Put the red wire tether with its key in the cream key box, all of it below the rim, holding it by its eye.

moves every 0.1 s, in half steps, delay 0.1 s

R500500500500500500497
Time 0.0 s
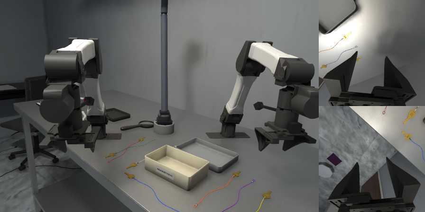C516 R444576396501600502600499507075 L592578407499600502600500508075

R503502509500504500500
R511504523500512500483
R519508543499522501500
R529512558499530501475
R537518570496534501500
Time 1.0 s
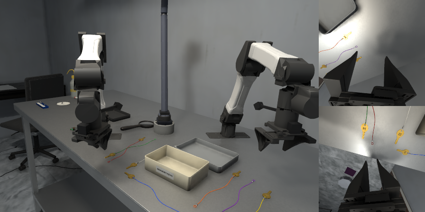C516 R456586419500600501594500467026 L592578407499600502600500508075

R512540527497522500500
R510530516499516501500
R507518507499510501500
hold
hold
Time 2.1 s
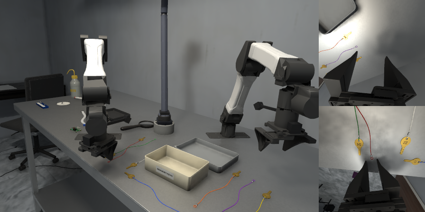C516 R459598425501600500588499452026 L592578407499600502600500508075

R499524501
hold
hold
R500516503500500500474
hold
R500518503501500501500
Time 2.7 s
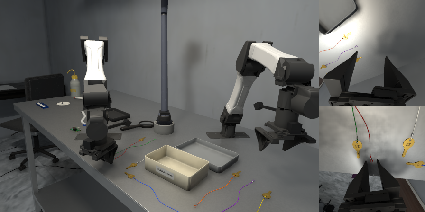C516 R460601424502600499588497452016 L592578407499600502600500508075

hold
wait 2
R496494510504498507500
R504468513501494507500
R518434510499488504500
R534410503493484501500
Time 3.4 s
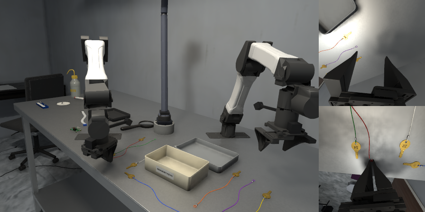C516 R461599426501600500589499454006 L592578407499600502600500508075

R541402502492480500500
R542408506493480499500
R538414502494482500500
R531420489494486500500
R519436468496496499500
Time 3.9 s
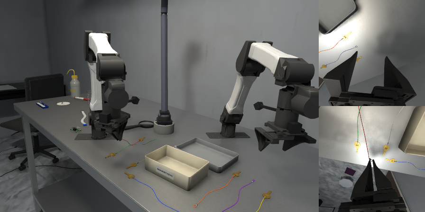C516 R471578427502600496595497468006 L592578407499600502600500508075

R505460448496504499500
R496476436497510500500
R489484432497512500500
R488486431499514499500
R488486436499514499500
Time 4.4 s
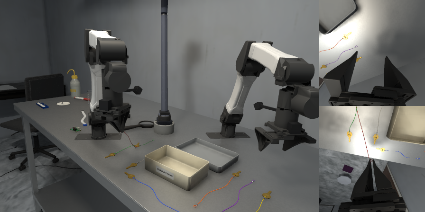C516 R472568414503600491593494465006 L592578407499600502600500508075

R489488449499512501500
R492490466
R493494482500504500500
hold
hold
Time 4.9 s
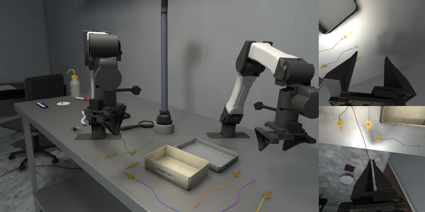C516 R471565403503599489590492458006 L592578407499600502600500508075

hold
hold
hold
hold
R500496503
